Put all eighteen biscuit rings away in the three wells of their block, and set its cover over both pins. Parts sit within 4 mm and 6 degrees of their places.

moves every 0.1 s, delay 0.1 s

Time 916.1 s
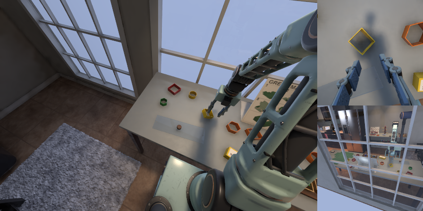C555 R584648342500600500590500456048e561513288

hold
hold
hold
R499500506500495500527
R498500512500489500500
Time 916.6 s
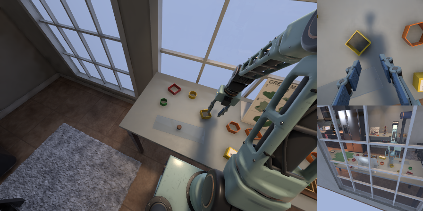C555 R584648342500600500590500457048e561513288

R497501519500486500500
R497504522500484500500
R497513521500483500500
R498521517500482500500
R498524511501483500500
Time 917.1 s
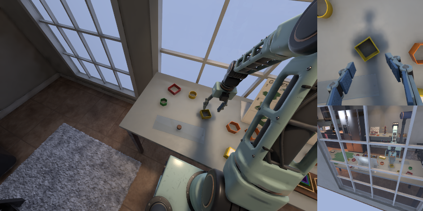C555 R582653353500600499599500488075e564519296

R499523505501483500500
R500518502501485500500
R501511501500490500500
R500506500500494500500
hold
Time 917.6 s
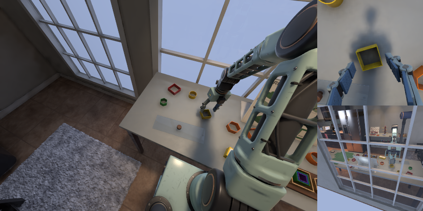C555 R582661355500600499599500510075e568524301

hold
hold
R499505500
R499510500
R499512500500501500500
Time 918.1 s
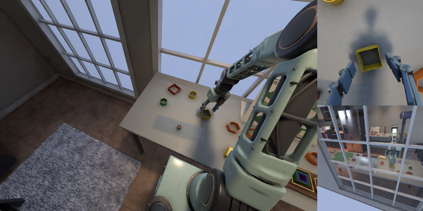C555 R582663355500600500599500511075e568525302

R500512500
R500509500
R500507500
hold
hold
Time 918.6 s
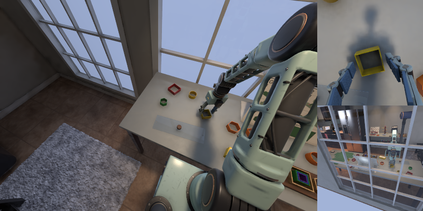C555 R582668355500600500599500510075e569527304

hold
hold
R500500500500500500473
hold
hold
hold
